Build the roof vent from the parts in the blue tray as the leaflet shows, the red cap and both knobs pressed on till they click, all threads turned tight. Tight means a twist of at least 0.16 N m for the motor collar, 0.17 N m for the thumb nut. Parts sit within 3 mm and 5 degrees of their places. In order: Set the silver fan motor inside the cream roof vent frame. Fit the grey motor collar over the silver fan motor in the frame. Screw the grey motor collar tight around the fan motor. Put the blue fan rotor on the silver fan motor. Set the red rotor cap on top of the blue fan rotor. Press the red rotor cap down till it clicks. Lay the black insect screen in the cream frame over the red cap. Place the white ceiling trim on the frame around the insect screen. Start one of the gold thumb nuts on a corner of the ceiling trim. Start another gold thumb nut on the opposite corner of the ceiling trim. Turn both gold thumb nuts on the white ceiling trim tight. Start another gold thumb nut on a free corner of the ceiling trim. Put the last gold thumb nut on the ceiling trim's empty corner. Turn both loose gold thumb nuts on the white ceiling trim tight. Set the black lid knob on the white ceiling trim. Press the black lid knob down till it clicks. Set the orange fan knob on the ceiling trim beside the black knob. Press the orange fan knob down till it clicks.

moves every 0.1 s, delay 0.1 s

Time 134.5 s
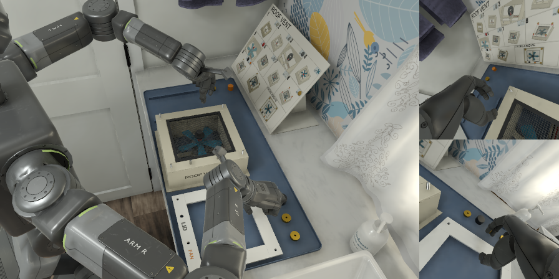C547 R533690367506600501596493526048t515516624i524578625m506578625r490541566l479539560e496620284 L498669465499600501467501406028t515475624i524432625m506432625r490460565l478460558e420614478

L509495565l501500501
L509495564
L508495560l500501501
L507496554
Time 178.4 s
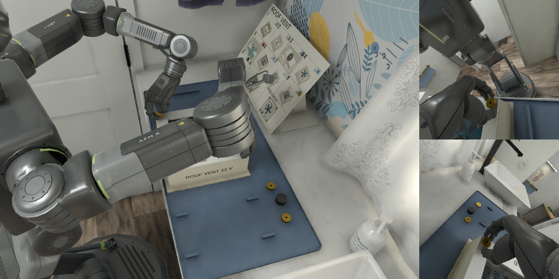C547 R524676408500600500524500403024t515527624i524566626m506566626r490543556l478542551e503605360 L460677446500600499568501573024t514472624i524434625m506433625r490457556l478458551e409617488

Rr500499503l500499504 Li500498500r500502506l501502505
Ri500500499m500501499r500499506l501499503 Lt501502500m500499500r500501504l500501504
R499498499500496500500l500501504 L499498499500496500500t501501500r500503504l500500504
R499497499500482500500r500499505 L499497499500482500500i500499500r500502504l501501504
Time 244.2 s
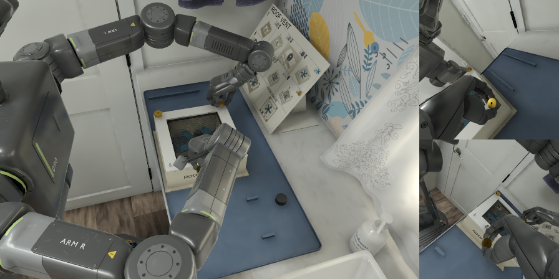C547 R490673388500600500445500584017t515530625i524560626m506562625r490543556l478542551e481618298 L509676458500600505600501496016t514471625i524439625m506442625r490457556l478458551e462614468

R473493509500463500500e507504532
R473493509500464500500e506501535
R473497508500465500500e505503536
R476497508500469500500e503501533
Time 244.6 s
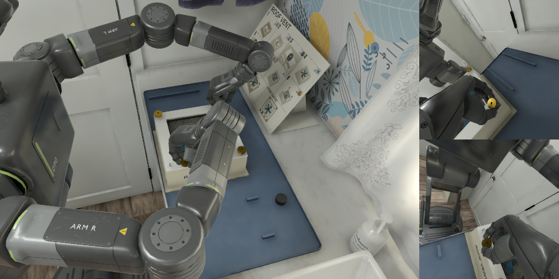C547 R479670392500600500411500545017t515530625i524560626m506562625r490543556l478542551e483619312 L509676458500600505600501496016t514471625i524439625m506442625r490457556l478458551e462615468

R480499506500474500500
R486502504500481500500
R491506502500488500500
R495505500
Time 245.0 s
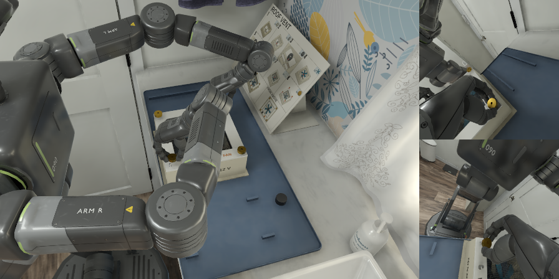C547 R473671395500600501401500513017t515530625i524560626m506562625r490543556l478542551e483620321 L509676458500600505600501496016t514471625i524439625m506442625r490457556l478458551e462615468

hold
R499499498500500500500
hold
hold
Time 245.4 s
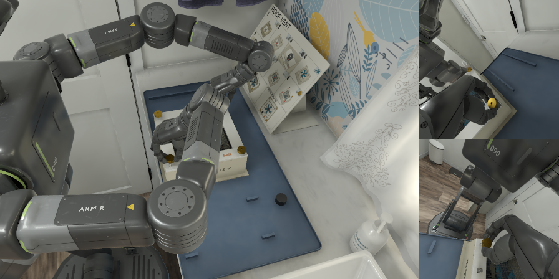C547 R472672395500600501401500511017t515530625i524560626m506562625r490543556l478542551e483621321 L509676458500600505600501496016t514471625i524439625m506442625r490457556l478458551e462615468

R497502498499500499500
R497506498498500498500t501513496m500495498
R497507498
R498506498
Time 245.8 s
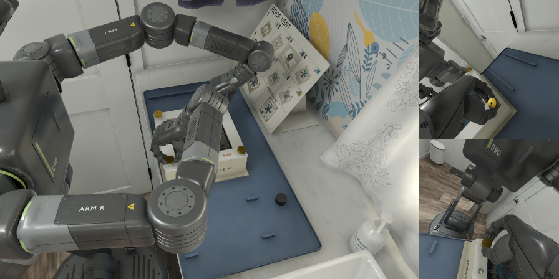C547 R472674395501600499401501510017t515530624i524560626m506562625r490543556l478542551e483621321 L509676458500600505600501496016t514471625i524439625m506442625r490457556l478458551e462615468

R499506498
R499505499
R499503499
hold
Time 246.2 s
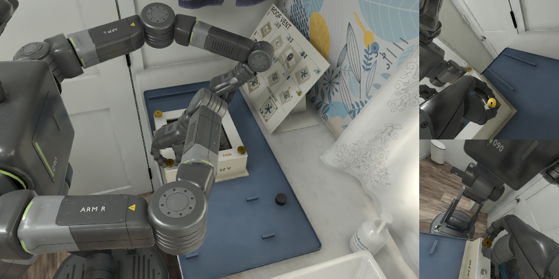C547 R471676395501600499401501511017t515530624i524560626m506562625r490543556l478542551e483623321 L509676458500600505600501496016t514471625i524439625m506442625r490457556l478458551e462615468

hold
R499499499500514500500e500497488
R499499499500530500500
R499499499500544499500
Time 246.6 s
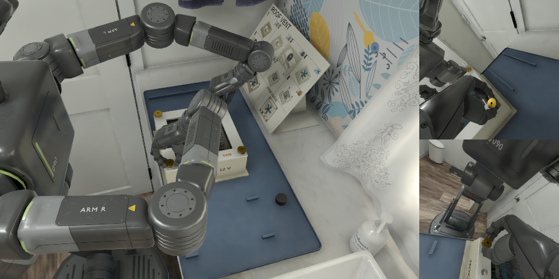C547 R471676395501600498403501523016t514530624i524560626m506562625r490543556l478542551e483622316 L509676458500600505600501496016t514471625i524439625m506442625r490457556l478458551e462615468

R499500499501551499500e495491457
R499500499501554500500
R500499499501553500500e491472468
R499499499501546500500e491463481
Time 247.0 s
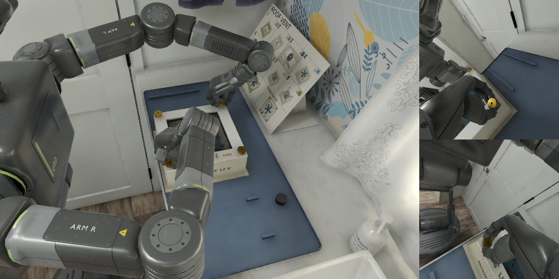C547 R471677395500600498441502581016t513530624i524560626m506562625r490543556l478542551e481615301 L509676458500600505600501496016t514471625i524439625m506442625r490457556l478458551e462615468

R499499499501539500500
R500500500500535500500t504513497e491458501
R500500499500533500500
R499499499500530500500e494476506
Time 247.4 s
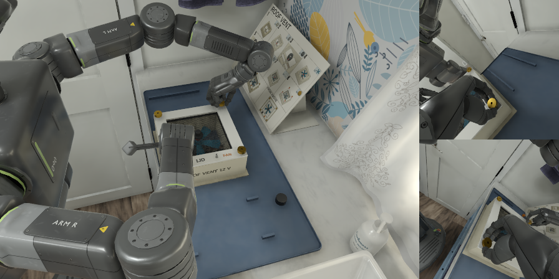C547 R471677395500600498492502600016t515530624i524560626m506562625r490543556l478542551e477598300 L509676458500600505600501496016t514471624i524439625m506442625r490457556l478458551e462615468

R499500499500530500500e501503499
R499500499500530500500e507525496
R499500499500537500500e511541500
R500500499500548500500e512540515
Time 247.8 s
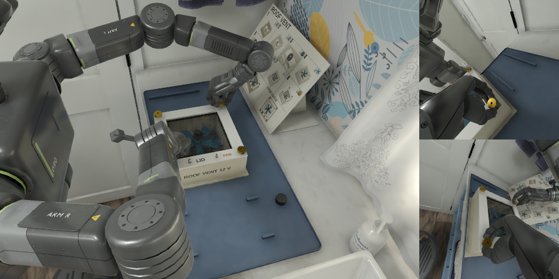C547 R471676395499600498534502594016t514530624i524561626m506562625r490543556l478542551e479604299 L509676458499600505600501496016t514471624i524439625m506442626r490457556l478458551e462615468

R500500499500556500500
R500499499500557499500
R500499499500557499500
R500500499500557499500e503505557
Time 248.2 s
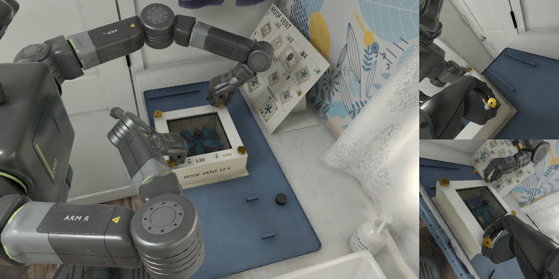C547 R472676395498600500589502546016t515530624i524560626m506562625r490543556l478542551e482611315 L509676458500600505600501496016t514471624i524439625m506442626r490457556l478458551e462615468

R499500499499557500500e498498558
R499499499499557500500e494492553
R499499499499557500500e495510544
R499499498499557500500 Lt501487496i498508497
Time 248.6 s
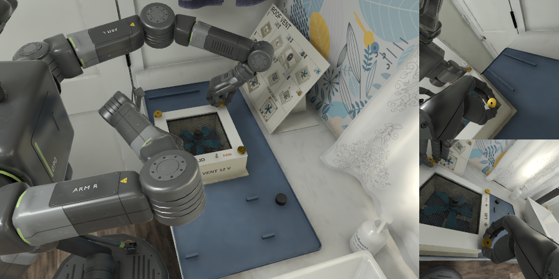C547 R472677395499600502595501469016t514530624i524560626m506562625r490543556l478542551e481612335 L509676458500600505600501496016t514471624i524439625m506442626r490457556l478458551e462615468

R499499498499552500500e496512527
R499500498499544500500e495498521
R499499498500529500500
R499499499500513501500
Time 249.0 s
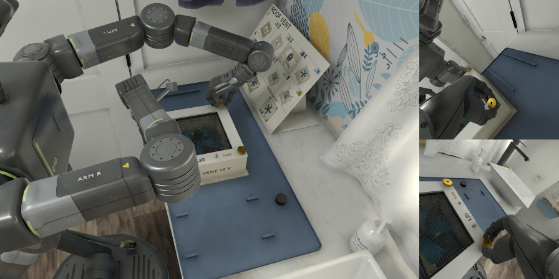C547 R472676395501600502555501417016t514530624i524560626m506562625r490543556l478542551e479614343 L509676459500600505600500496016t514472624i523439625m506442625r490457556l478458551e462614468

Re499498503 Le500500499
hold
Lt501488497m501503499
Rt503509498i499495499m500496499 Lt500493498i500505498m500502499
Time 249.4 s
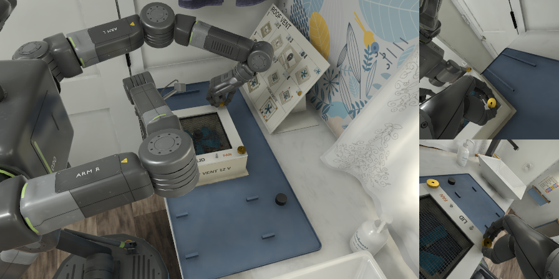C547 R472676395500600502550501413016t514530624i524560626m506562625r490543556l478542551e479613344 L509676459500600505600500496016t514471624i523439625m506442626r490457556l478458551e462614468

Rt501502500i500499500m500499500 Lt500498500i500501500m500501500
Rt500499500i500501500m500501500 Lt500501500i500499500m499499500
Rt500499500i500501500m500501500 Lt500501500i499498500m500498500
Rt500498500i500502500m500502500 Lt500502500i499498500m500498500
Rt500498500i500503500m500503500 Lt500502500i500498500m500497500
Rt501495499i499508499m500506499r500499502l500499501 Lt500504500i500495500m500492500r500501502l500501501
Rt501497500r500496504l501497503 Lt501502500i501495500m500492500r500504504l501503503
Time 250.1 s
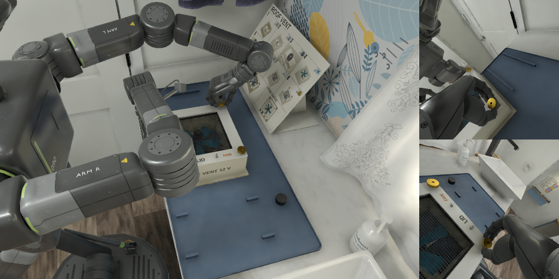C547 R472677395500600502550501413023t513527625i524564626m506566626r490543556l478542551e479614344 L509676459500600505600500496023t514475624i523436625m506438626r490457556l478458551e462614468

Rt501498500i500504500m501502500r500499505l501498505 Lr500501505l500502505
Rr500499503 Lr500501503l500501503
R499499498500496500500r500501504l500500502 L499498499500496500500t500499500r500499504l500500502
R499497498500482500500l500501503 L499496498501483500500r500500504l501500502
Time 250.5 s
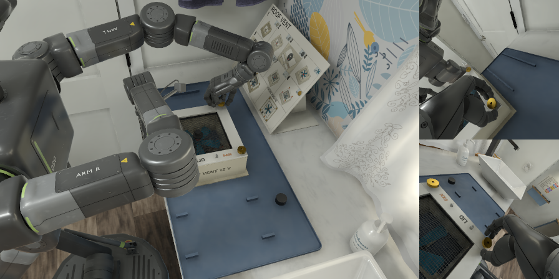C547 R472677395500600502550501414031t515524624i524570626m506569625r490541561l478539555e479613344 L509676459500600505600500497030t515476624i524431625m506431626r490459561l478461555e462614468

R500495499501466500500r500501503 L499495497502469501500e501504500
R500494499501453500500r500500502l500500502 L500494496502457501500m501500500r500500502l501500502e497504505
R500495499501445500500e507496466 L500494496502450501500r500500502l500500502e492504515
R500496499501442500500r500499501l500500501e507499457 L500496497503446501500r500501501e485502524
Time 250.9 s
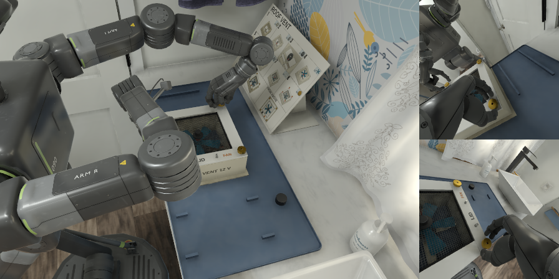C547 R472675395499600502586502450031t515524624i524569626m507569625r490541565l478540558e481610335 L509675458496600507590501543030t515476624i524431625m506431626r490459565l479461558e461616471

R499498499501441500500r500499501l501500501e505497450 L500498499503445500500r500501501l500500501e478499533
R499499499501440500500 L500498499503445499500
R498499499501440499500e498498441 L500498500502445498500e464494543
R498499499501441499500 L500498500501446498500
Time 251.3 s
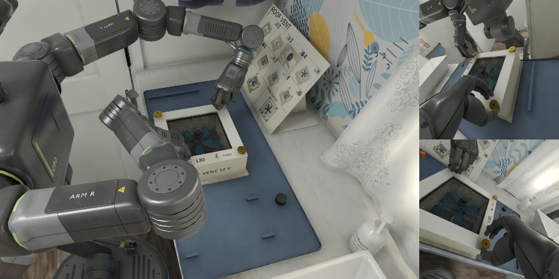C547 R472675395497600501595503531031t515524624i524569626m507569625r490540566l479540559e482609313 L510675458491599506535498594030t515476624i524431625m507431626r490460566l479461559e450614486

R499499498501443499500 L499498500501447497500e459490537
R500499498501449500500 L499498500501453497500
R500499499501456500500 L499499499501459498500
R500499499501459500500e494493486 L500499500501463498500
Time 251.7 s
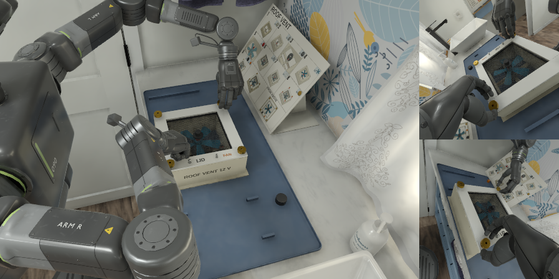C547 R471675395498600499547502588031t515524624i524569626m507569625r490540566l479540559e479609297 L510674458491600501466496594030t515476624i524431625m507431626r490460566l479461559e434611498

R501499500501462500500 L500498500501465498500e478487511
R501498500501464500500e501510497 L499498500502467499500
R500498500501464500500e505533497 L498498499502467499500
R499500498501464500500e506547502 L498500499501468499500
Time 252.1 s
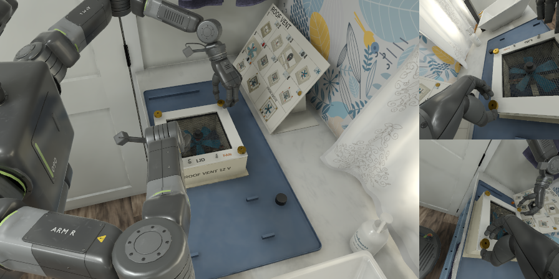C547 R472674395498600499496501600031t515524624i524569626m507569625r490540566l479540559e479612295 L510674458492600500426495567030t515476624i524431625m507431626r490460566l479461559e426604501

R498500498501464500500e505550507 L499499499501467498500
R498499498501464499500 L499498500501467499500e494488499
R499499499501464499500 L498497500501467499500e496499502
R499502499500463499500 L498500500501466499500e501511503
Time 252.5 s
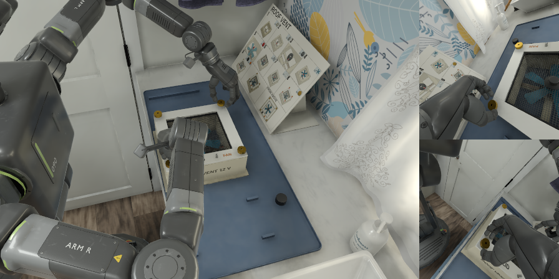C547 R472674395499600500449500586031t515524624i524569626m507569625r490540566l479540559e481627300 L510674458495600498404495527030t515476624i524431625m507431626r490460566l479461559e424599501

R499502500500462499500 L499499500502465498500e506513501
R499502499500461499500 L499499500502460498500e512514498
R499503498501461499500 L499501500502452498500
R499502498501469500500 L499502499502451498500
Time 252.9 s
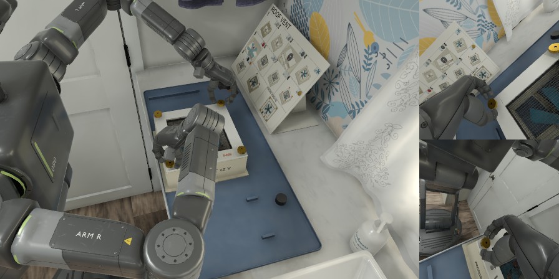C547 R472676395500600500412500547031t515524624i524569626m507569625r490540566l479540559e483630313 L509675459498600498403497475030t515476624i524431625m507431626r490460566l479461559e428604500

R499501498500484500500 L499502498502456498500
L499502498502469499500
L499500499501485500500
R499499500
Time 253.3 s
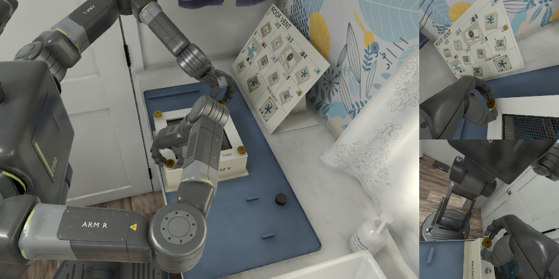C547 R472676394500600500404500528031t515524624i524569626m507569625r490540566l479540559e483631316 L510676459501600500430500429030t515476624i524431625m507431626r490460566l479461559e438603494

hold
hold
hold
hold
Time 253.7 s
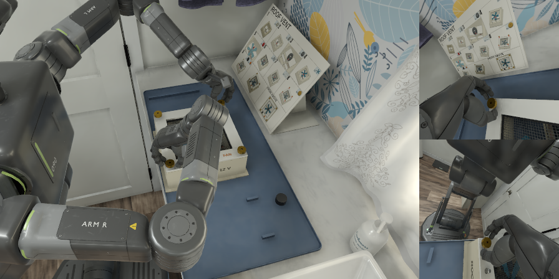C547 R472676395500600500404500528031t515524624i524569626m507569625r490540566l479540559e483631317 L509676459500600500430500428030t515476624i524431625m507431626r490460566l479461559e438603494

R500499497 L499499498
R499499497 L499499498
hold
hold
